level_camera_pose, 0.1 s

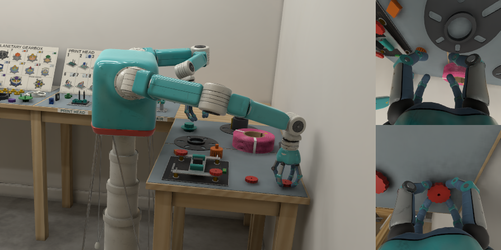R 383 592 1401, 1 100 0, 75 -1 -66, 41, tips 0 -26 123, 28 0 123, 0 29 123, -28 0 123. L 80 478 1787, 35 89 -30, -44 44 78, 55, tips 0 34 123, 34 0 123, 0 -35 123, -35 0 123. Base. Camera 1471, 2 28 96, 100 -6 0
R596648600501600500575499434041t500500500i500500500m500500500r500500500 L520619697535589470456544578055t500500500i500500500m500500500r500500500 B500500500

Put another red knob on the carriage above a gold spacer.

R596645600501600500575499434024t500516493i475500489m500476489r525500489 Lm500501500
